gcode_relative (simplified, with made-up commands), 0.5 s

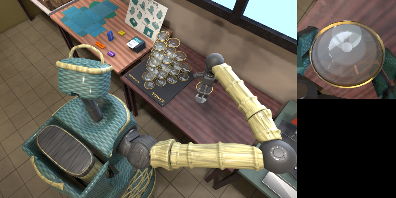R 587 -289 330, -1 0 -100, 96 29 -1, 90. Base. Camera -116 -419 1279, 42 33 -85, 57 -82 -3

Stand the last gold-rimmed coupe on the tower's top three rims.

G91 G1 X49.7 Y100.5 Z53.1 A0.2 B-0.2 C-0.5 S80.7
